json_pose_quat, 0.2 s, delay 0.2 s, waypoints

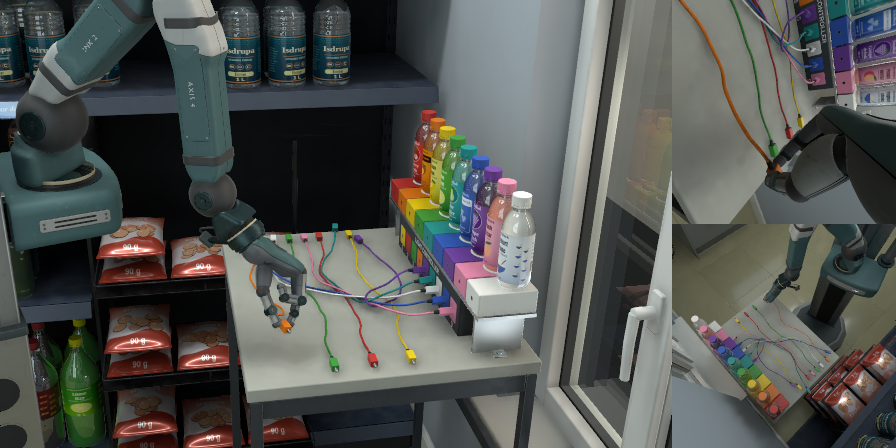R 332 -313 79, -18 -49 -85, 98 -13 -13, 1, tips 15 34 124, 17 58 126, 6 44 67. Base. Camera -174 -1384 752, 45 80 -39, 87 -48 1
{"arm": {"position": [0.332, -0.313, 0.079], "rotation": [0.127, 0.712, 0.647, -0.243], "gripper": 0.001, "thumb": [0.015, 0.034, 0.124], "index": [0.017, 0.058, 0.126], "middle": [0.006, 0.044, 0.067]}, "base": [0.000, 0.000, 0.000]}

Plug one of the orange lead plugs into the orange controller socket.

{"arm": {"position": [0.365, -0.272, 0.109], "rotation": [0.127, 0.594, 0.744, -0.278], "gripper": 0.000, "thumb": [0.016, 0.044, 0.122], "index": [0.017, 0.049, 0.123], "middle": [0.006, 0.045, 0.064]}}
